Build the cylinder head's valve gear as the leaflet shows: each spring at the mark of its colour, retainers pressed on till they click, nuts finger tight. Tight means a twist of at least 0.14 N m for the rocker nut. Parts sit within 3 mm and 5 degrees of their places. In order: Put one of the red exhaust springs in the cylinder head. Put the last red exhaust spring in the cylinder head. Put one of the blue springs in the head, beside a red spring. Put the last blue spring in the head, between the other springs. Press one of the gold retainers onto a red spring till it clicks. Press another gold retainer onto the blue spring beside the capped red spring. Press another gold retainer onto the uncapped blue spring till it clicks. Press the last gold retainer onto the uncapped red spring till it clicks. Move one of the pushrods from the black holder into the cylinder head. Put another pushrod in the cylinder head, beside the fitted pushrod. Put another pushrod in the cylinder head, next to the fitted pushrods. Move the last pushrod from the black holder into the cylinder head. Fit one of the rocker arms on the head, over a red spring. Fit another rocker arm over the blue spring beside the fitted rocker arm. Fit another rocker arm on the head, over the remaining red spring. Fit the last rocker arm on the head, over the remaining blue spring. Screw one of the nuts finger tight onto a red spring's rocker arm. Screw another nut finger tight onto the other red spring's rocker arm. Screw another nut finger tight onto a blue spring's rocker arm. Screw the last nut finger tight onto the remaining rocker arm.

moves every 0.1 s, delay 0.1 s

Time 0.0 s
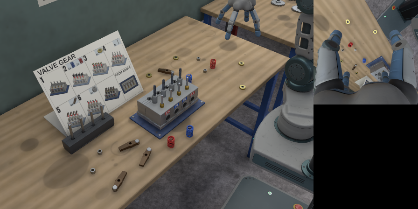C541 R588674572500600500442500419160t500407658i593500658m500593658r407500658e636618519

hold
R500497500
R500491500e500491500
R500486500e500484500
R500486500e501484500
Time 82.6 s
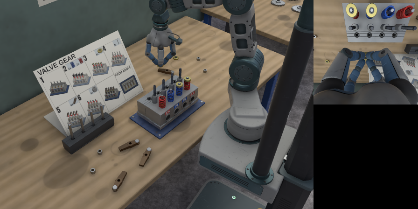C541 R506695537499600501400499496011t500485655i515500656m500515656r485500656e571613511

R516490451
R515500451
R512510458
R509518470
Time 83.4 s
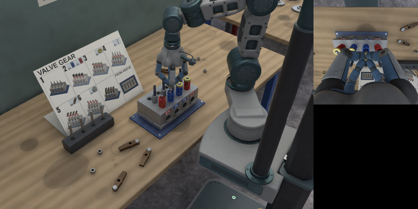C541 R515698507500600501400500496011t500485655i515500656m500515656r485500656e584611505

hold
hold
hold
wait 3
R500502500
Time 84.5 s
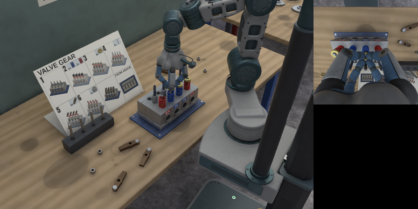C541 R515700507500600500400500496011t500485655i515500656m500515656r485500656e584611505

R500505500
R500505501
R500505501
R500505500
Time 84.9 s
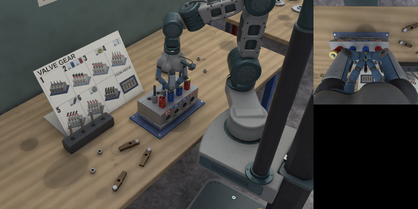C541 R515703507500600500400500496011t500485655i515500656m500515656r485500656e583611505

R500505500
R500504500
R500504500
R500504500
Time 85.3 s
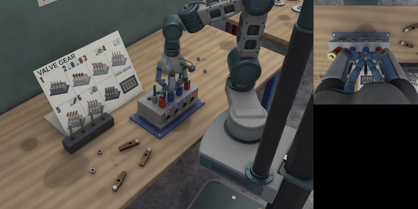C541 R515705507500600500400500496011t500485655i515500656m500515656r485500656e582611505

hold
hold
R500501500t500507496i487500492m500487492r513500492
R500499500t500501499i495500497m500495497r505500497
Rt500495502i504500501m500504501r496500501
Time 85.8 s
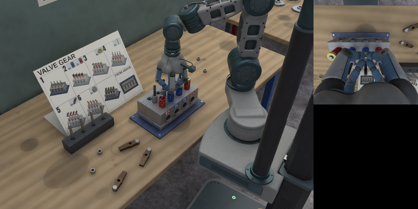C541 R515705507500600500400500496011t500485655i515500655m500515656r485500656e582611505

Rt500493502i507500502m500507502r493500502
Rt500492502i509500502m500508502r492500502
Rt500496501i506500502r495500502
R500498500m500502501
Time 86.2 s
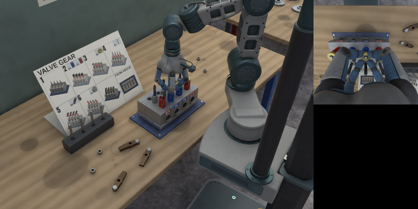C541 R515705507500600500400500496025t500478657i522500657m500522657r478500657e582611505

R500491501
R500483502
R501473508
R502466517i499500500
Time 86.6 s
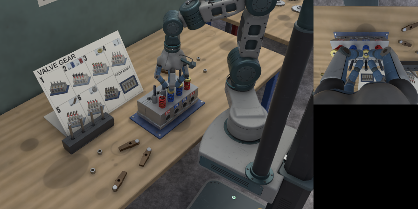C541 R515697509500600500400500496025t500478658i523500658m500522658r478500658e585611505

R503467531
R504473542
R505483549
R505491552
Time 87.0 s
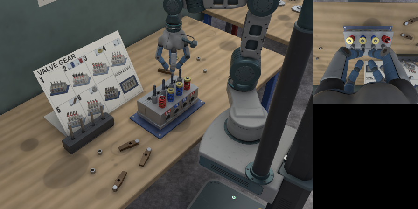C541 R517685525500600500400500496025t500478658i522500658m500522658r478500658e586611505

R505498553
R505503554
R505507554
R505510553e486507522
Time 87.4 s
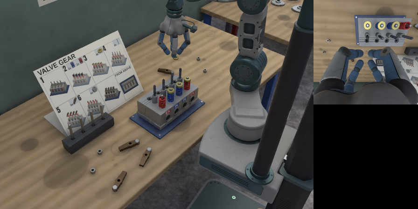C541 R519685545500600499400500496025t500478658i522500658m500522658r478500658e581612508

R505512552
R506514552
R504516552
R504519551
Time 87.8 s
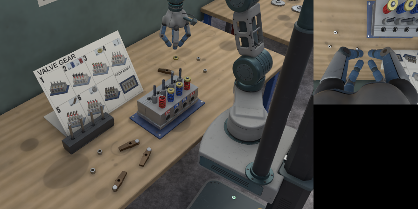C541 R521690568500600499400500496025t500478658i522500658m500522658r478500658e574615519

R505520550
R505521550
R505523549
R505525548
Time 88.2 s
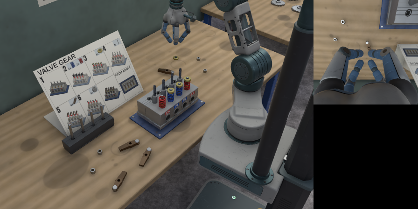C541 R523699589500600499400500496025t500478658i522500658m500522658r478500658e567622532

R504527547
R504528546
R503530543
R503531538
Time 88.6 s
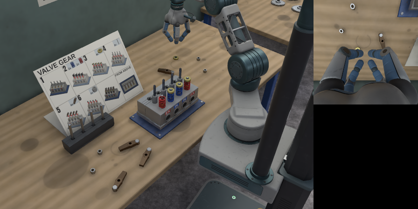C541 R525710609500600499400500497025t500478658i522500658m500522658r478500658e561633546

R502531528
R502528518
R501521509
R500515504
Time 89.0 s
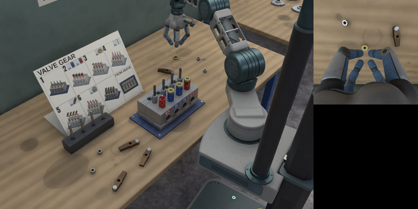C541 R525722620500600499400500496025t500478658i522500658m500522658r478500658e557644556

R500508501
hold
hold
hold
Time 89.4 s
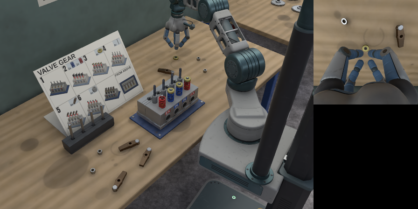C541 R525725620500600500400500496025t500478658i522500658m500522658r478500658e557646557

hold
R500508500
R500516500e502508503
R501523500
R502527500
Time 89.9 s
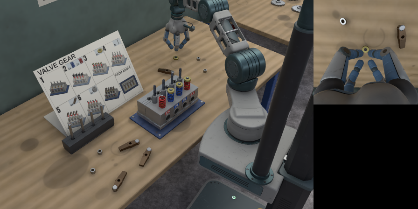C541 R525728620500600500400500496025t500478658i522500658m500522658r478500658e557647558

R501526500
R499522500
R500516499
R500510500
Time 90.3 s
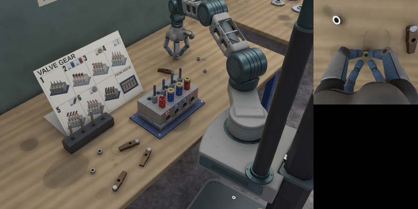C541 R526739620500600500400500496025t500478658i522500658m500522658r478500658e557652559

R500505500
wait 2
Rt500505500i499500500m500499500r506500500
hold
Rt500503500r501500500
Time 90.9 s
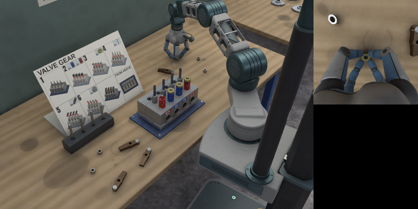C541 R526742620500600500400500496025t500478658i522500658m500522658r478500658e557653560

Rt500504497i491500496m500491496r508500495
Rt500504497i490500496m500489496r509500495
hold
Rt500503499m500493497
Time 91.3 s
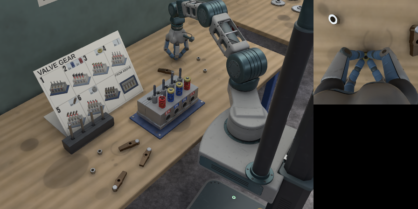C541 R526741620500600500400500496016t500482656i517500656m500517656r484500656e557653560

Rt500503499i496500498m500495498r504500498
Ri495500497m500495497r506500497
Rt500504499i493500497m500493497r507500497
Rt500503498i492500496m500492496r508500496
R501501500t500504498i491500496m500491496r509500496
R501494499i490500495m500490495r510500495
R500485497t500506497i489500494m500489494r512500494
R497476486t500504498i491500495m500491495r509500495
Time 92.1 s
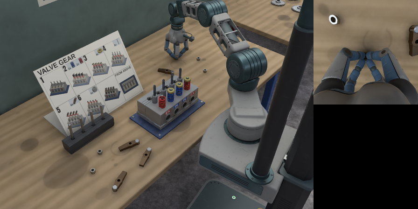C541 R526740620500600500400500496011t500485655i515500655m500515656r485500655e557651559

R495472474
R494471463
R493470456t500505497i489500494m500489494r511500494
R492471452t500507497i487500493m500487493r513500493e511469467
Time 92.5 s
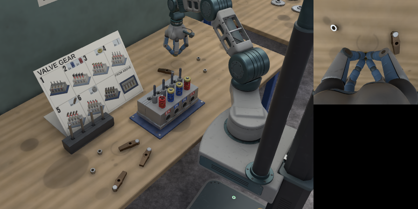C541 R524730610500600501400500496011t500485655i515500655m500515656r485500655e559640552

R492471452t500508496i485500492m500485492r515500492
R493472452
R492473451
R491473450
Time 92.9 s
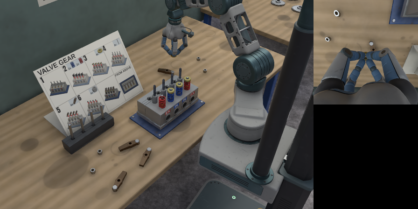C541 R521717590500600501400500497011t500485655i515500655m500515656r485500656e564627537

R491474451
R491475451
R491476450
R491476449
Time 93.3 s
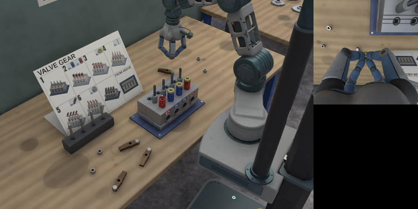C541 R518706568500600501400500497011t500485655i515500655m500515656r485500656e569618523

R492477448
R491479448
R491481448
R490484447
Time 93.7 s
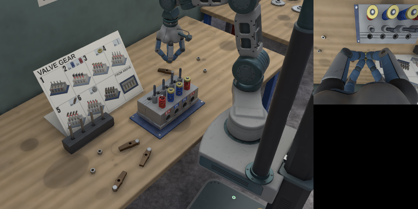C541 R514696546500600501400500497011t500485655i515500655m500515656r485500656e576613512

R490486446
R490490445
R490494445
R491500447
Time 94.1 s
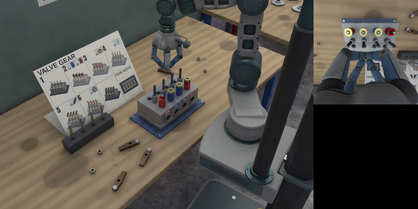C541 R510691523500600501400500497011t500485655i515500655m500515656r485500656e580612506

R492507450
R493513459
R494517470
R497516483
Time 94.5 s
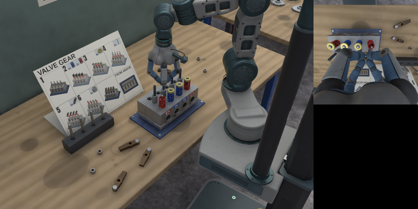C541 R507693502500600501400500497011t500485655i515500655m500515656r485500656e578611505

R499513492
R500507497
Rt500504498i491500495m500491495r509500495
hold
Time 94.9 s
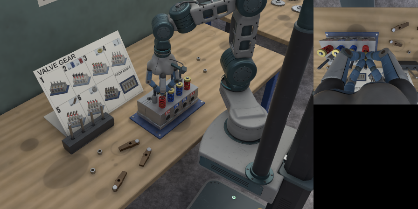C541 R507699497500600500400500497011t500485655i515500655m500515656r485500656e575612505

hold
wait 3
R499501500
R499503500
R500505500
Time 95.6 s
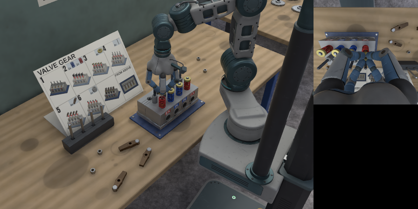C541 R506699497500600500400500496011t500485655i515500655m500515656r485500656e575612505

R500505501
R500505501
R500505500
R500505500
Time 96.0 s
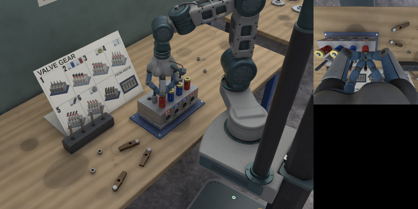C541 R506701498500600500400500496011t500485655i515500655m500515656r485500656e574612504

R500505500
R500505500
R500505500
R500505500
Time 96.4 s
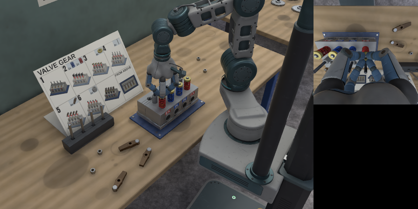C541 R506703498500600500400500496011t500485655i515500655m500515656r485500656e573612504

R500505500
R500504500
Rt500505497i489500494m500489494r511500494
Rt500506497i487500493m500487493r513500493
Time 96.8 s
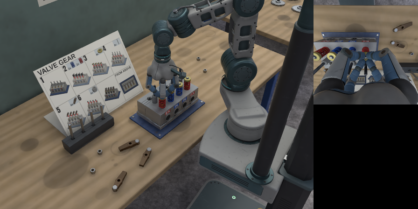C541 R506705498500600500400500496011t500485655i515500655m500515655r485500655e573612504

Rt500508496i485500492m500485492r515500492
hold
R499502500t500506497i487500493m500487493r513500493
R499500500t500501499i495500497m500495497r505500497
R499499500t500495502i504500501m500504501r496500501
Rt500493502i507500502m500507502r493500502
Rt500493503i508500503m500508503r492500503
R500499500t500496501i505500502m500506502r494500502
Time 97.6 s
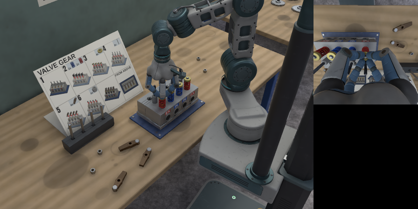C541 R506705498500600500400500496016t500482656i517500656m500517656r483500656e573612504

Rm500502501
R500495500500501500500r499500500
R500487500500502500500
R494476500500506500500
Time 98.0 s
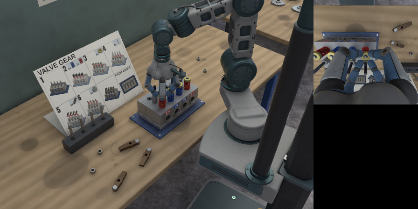C541 R506704498500600500400500497025t500478657i522500658m500522658r477500658e573612504

R484466499500514500500
R472465498500522500500
R461470497500528499500
R453478497500532499500e456506496
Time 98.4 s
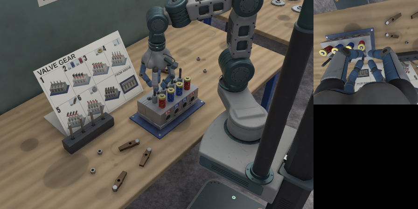C541 R500691497499600500401499517025t500478657i522500658m500522658r478500658e571612504

R448486497500535500500e451509496
R448493497500536500500
R447499496500537500500
R446506496500537501500
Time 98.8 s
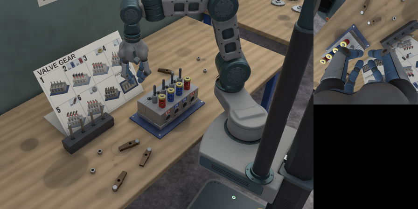C541 R479683496501600500422501562025t500478657i522500658m500522658r478500658e550615502

R448512496501536501500
R451520497501534501500
R456528497500531501500
R467531498500525501500
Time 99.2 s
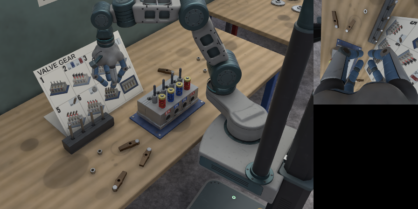C541 R456688494501600500465500594025t500478657i522500658m500522658r478500658e528621498

R480531499500518501500
R490527499501512501500
R497520499501508501500
R499512499500504501500
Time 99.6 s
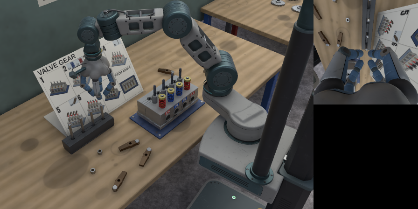C541 R446700493501600500493500600025t500478657i522500658m500522658r478500658e517626496

R500505500
hold
hold
hold
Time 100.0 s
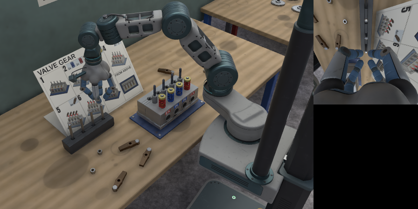C541 R446704493500600500497500600025t500478657i522500658m500522658r478500658e517627496

R500509501e499505502
R500518502e498507503
R500523502
R500523501
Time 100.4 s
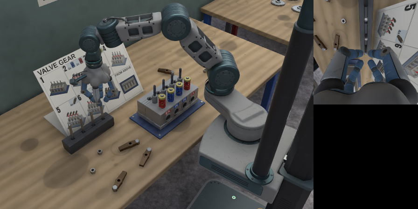C541 R446709494500600500497500600025t500478657i522500658m500522658r478500658e517629497

R500519500
R500513500
R500507500
hold
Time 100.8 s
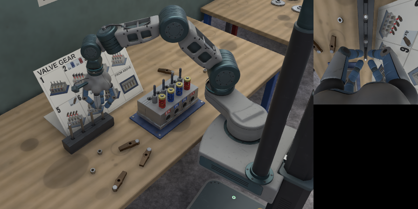C541 R446716494500600500497500600025t500478657i522500658m500522658r478500658e515630497

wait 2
Rt500505500i495500500m500494500r505500500
hold
Ri495500500m500494500r505500500
Rt500505500i494500500m500494500r506500500
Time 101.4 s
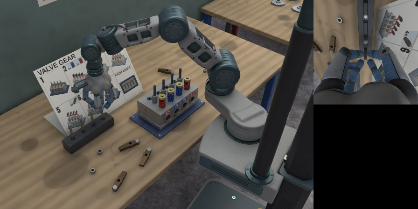C541 R446716494500600500497500600018t500481657i519500658m500518658r480500658e515631497

Rt500505500i495500500m500494500r505500500
Rt500505500i494500500m500494500r506500500
Rt500505500i494500500m500494500r506500500
Rt500500499i497500500m500499499r506500500
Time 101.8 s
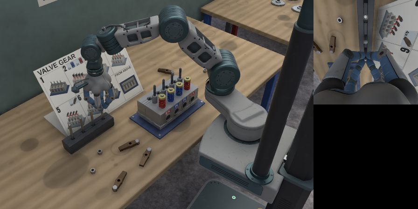C541 R446716494500600500497500600008t500486658i513500658m500513658r486500658e515631497

Rt500503498i495500497m500494496r505500497
Rt500504497i494500495m500492495r506500495
Rr505500496
Ri494500497m500493497
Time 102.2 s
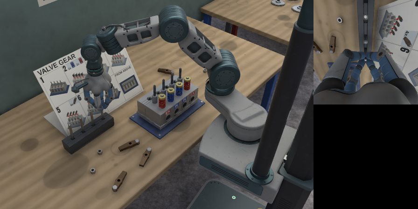C541 R446716494500600500497500600006t500487657i513500658m500512658r487500658e515631497

Rt500503499
R500495500
R500488500
R500482500
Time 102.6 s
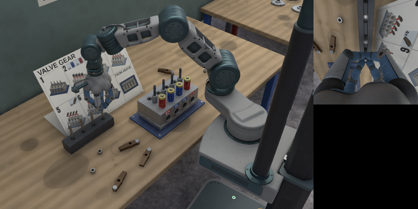C541 R446716494500600500497500600006t500487657i513500658m500512658r487500658e515630497

R500478500
R500476500
R501475500
R507474504
